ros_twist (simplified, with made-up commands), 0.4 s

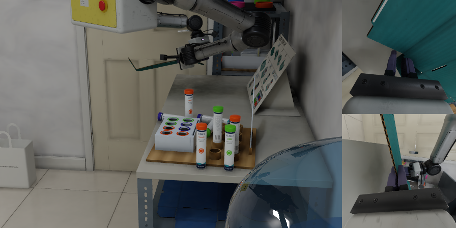R 399 34 1047, 51 80 -31, 5 34 94, 2. L 624 97 1004, 2 -36 -93, -100 8 -5, 15. Base. Camera -1097 -1389 1528, 67 66 -34, 70 -71 0

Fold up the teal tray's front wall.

right_twist: {linear: {x: 0.000, y: 0.000, z: 0.000}, angular: {x: 0.00, y: 0.00, z: 0.00}}
right_gripper: {position: 0.000}
left_twist: {linear: {x: 0.004, y: -0.003, z: 0.001}, angular: {x: 0.00, y: -0.04, z: -0.15}}
left_gripper: {position: 0.013}
cmd_vel: {linear: {x: 0.000, y: 0.000}, angular: {z: 0.000}}
